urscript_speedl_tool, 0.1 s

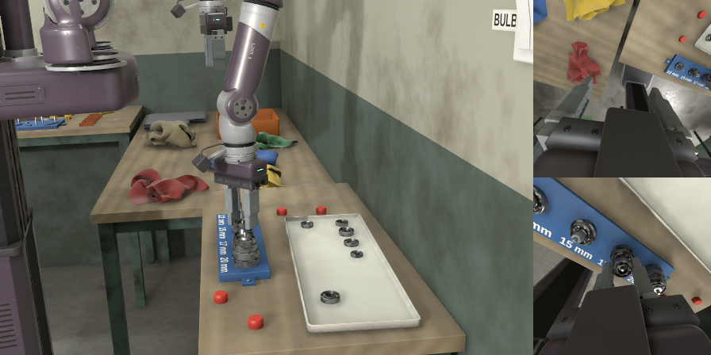R -61 401 1090, -1 100 0, 78 1 -62, 34. L -133 141 1511, 0 100 1, 27 0 -96, 94. Base. Camera 473, -1 28 96, 100 4 0

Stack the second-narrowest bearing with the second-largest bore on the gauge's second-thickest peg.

speedl(in_tool([-0.002, -0.005, 0.024, 0.00, 0.00, 0.00]), a=5) # right
rq_move(196) # right
speedl(in_tool([-0.004, 0.000, -0.001, 0.00, 0.00, 0.00]), a=5) # left
rq_move(0) # left
set_base([0.000, 0.000, 0.00])
